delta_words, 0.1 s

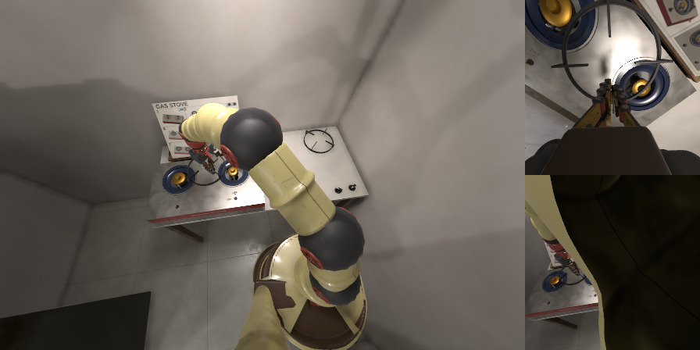R -252 757 447, 2 100 0, 59 -1 81, 3. Base. Camera 956, 0 88 48, 100 0 0

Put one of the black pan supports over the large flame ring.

R left 66 down 2 near 11 tipleft 1 close 3 B500500500
